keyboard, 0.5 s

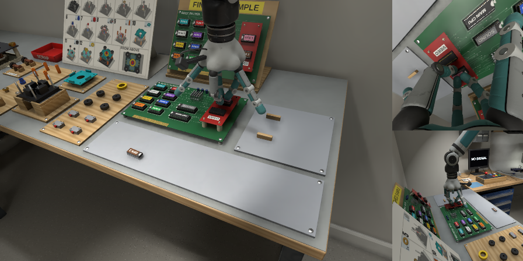R 40 351 548, 1 100 0, 46 -1 89, 11, tips 0 -14 146, 109 -35 133, 8 11 145, -8 10 145, -108 -35 133. Camera 406, -5 64 77, 100 7 0

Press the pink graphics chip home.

> a2 f11 s3 index 1 0 -2 little 1 0 1
